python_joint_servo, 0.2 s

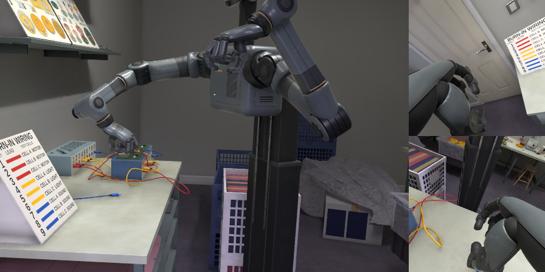R joints 69 48 -86 71 -67 95 71, 461 -174 975, -11 -32 -94, -85 52 -8, 10, tips 17 28 107, 26 65 109, 6 44 75, -13 40 66. L joints -7 56 56 136 81 -99 13, 392 440 1297, 20 -2 -98, -97 11 -20, 10, tips 18 -28 107, 26 -65 109, 6 -44 75, -13 -40 67. Torso joints 770. Base. Camera 923 1380 1307, -45 -88 -16, -89 45 4
right.servo_j([1.205, 0.844, -1.509, 1.235, -1.168, 1.665, 1.238])
right.gripper.move(0.010)
right.move_thumb(0.017, 0.028, 0.107)
right.move_index(0.026, 0.065, 0.109)
right.move_middle(0.006, 0.044, 0.075)
right.move_ring(-0.013, 0.040, 0.066)
left.servo_j([-0.128, 0.984, 0.982, 2.381, 1.409, -1.723, 0.219])
left.gripper.move(0.010)
left.move_thumb(0.018, -0.028, 0.107)
left.move_index(0.026, -0.065, 0.109)
left.move_middle(0.006, -0.044, 0.075)
left.move_ring(-0.013, -0.040, 0.067)
torso.move(0.770)
base.move(0.000, 0.000, 0.000)

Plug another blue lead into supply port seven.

right.servo_j([1.163, 0.844, -1.478, 1.188, -1.101, 1.587, 1.381])
right.gripper.move(0.011)
right.move_index(0.025, 0.065, 0.109)
right.move_ring(-0.013, 0.041, 0.066)
left.move_thumb(0.017, -0.028, 0.107)
left.move_index(0.025, -0.065, 0.108)
left.move_middle(0.006, -0.044, 0.074)
left.move_ring(-0.013, -0.040, 0.066)
